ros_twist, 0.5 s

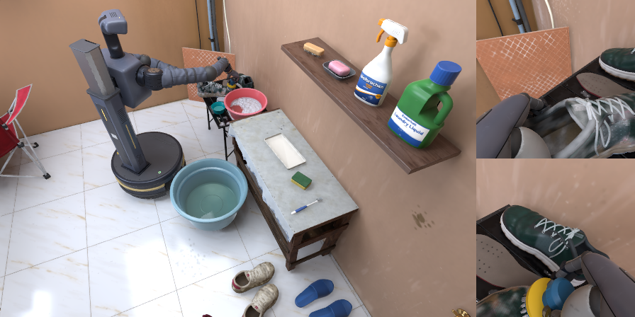R 708 -330 594, -8 15 -99, 86 -50 -15, 22, tips 15 29 124, 23 65 125, 7 67 124, -10 43 56, -22 42 51. L 605 -151 553, 23 -41 -88, -88 -48 0, 67, tips 16 -8 125, 20 -91 126, 4 -90 125, -13 -89 122, -27 -87 110. Base. Camera -865 -1318 1847, 56 34 -76, 51 -86 -1

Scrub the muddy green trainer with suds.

right_twist: {linear: {x: -0.034, y: 0.062, z: 0.016}, angular: {x: 0.00, y: 0.00, z: 0.00}}
right_gripper: {position: 0.006}
right_thumb: {thumb_x: -0.001, thumb_y: 0.000, thumb_z: -0.001}
right_index: {index_x: 0.000, index_y: 0.000, index_z: 0.000}
right_middle: {middle_x: -0.001, middle_y: 0.002, middle_z: 0.000}
right_ring: {ring_x: 0.000, ring_y: 0.000, ring_z: 0.000}
right_little: {little_x: 0.000, little_y: 0.000, little_z: 0.000}
left_twist: {linear: {x: 0.000, y: 0.000, z: 0.000}, angular: {x: 0.00, y: 0.00, z: 0.00}}
left_gripper: {position: 0.053}
left_thumb: {thumb_x: 0.000, thumb_y: 0.000, thumb_z: 0.000}
left_index: {index_x: 0.000, index_y: 0.000, index_z: 0.000}
left_middle: {middle_x: 0.000, middle_y: 0.000, middle_z: 0.000}
left_ring: {ring_x: 0.000, ring_y: 0.000, ring_z: 0.000}
left_little: {little_x: 0.000, little_y: 0.000, little_z: 0.000}
cmd_vel: {linear: {x: 0.000, y: 0.000}, angular: {z: 0.000}}
